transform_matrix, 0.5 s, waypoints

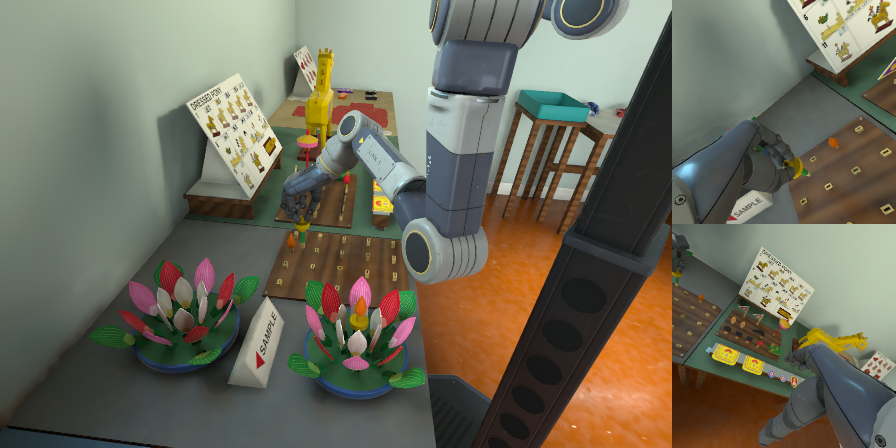R 362 -401 400, 0 0 -100, 91 42 0, 96, tips 15 -12 123, 21 106 124, 4 106 125, -13 107 122, -28 104 102. L 417 172 163, 0 0 -100, -80 -60 0, 5, tips 15 -37 125, 24 -57 126, 7 -57 125, -10 -41 59, -22 -41 54. Base. Camera -132 666 604, 57 -63 -53, -72 -69 5
right matrix: -0.422 0.906 0.001 0.362 0.906 0.422 -0.002 -0.401 -0.002 0.001 -1.000 0.400; gripper: 0.096; thumb: 0.015 -0.012 0.123; index: 0.021 0.106 0.124; middle: 0.004 0.106 0.125; ring: -0.013 0.107 0.122; little: -0.028 0.104 0.102
left matrix: 0.602 -0.798 0.001 0.417 -0.798 -0.602 -0.001 0.172 0.002 0.000 -1.000 0.163; gripper: 0.005; thumb: 0.015 -0.037 0.125; index: 0.024 -0.057 0.126; middle: 0.007 -0.057 0.125; ring: -0.010 -0.041 0.059; little: -0.022 -0.041 0.054
base: 0.000 0.000 0.000

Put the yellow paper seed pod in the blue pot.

right matrix: -0.422 0.906 0.002 0.362 0.906 0.422 -0.001 -0.401 -0.002 0.001 -1.000 0.400
left matrix: 0.560 -0.828 0.009 0.463 -0.828 -0.560 0.000 0.344 0.005 -0.007 -1.000 0.212; gripper: 0.000; thumb: 0.016 -0.043 0.123; index: 0.023 -0.053 0.125; middle: 0.006 -0.054 0.124; ring: -0.010 -0.041 0.060; little: -0.021 -0.041 0.053
